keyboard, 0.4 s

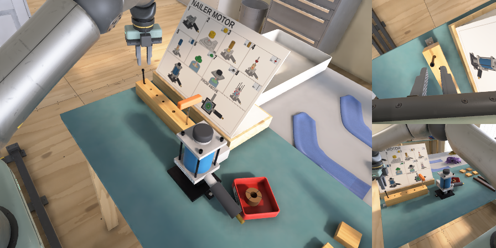R -98 503 792, 0 100 0, 95 0 31, 22. Camera 1474, 7 71 70, 100 -9 0

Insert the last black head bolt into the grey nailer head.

> a2 f5 l1
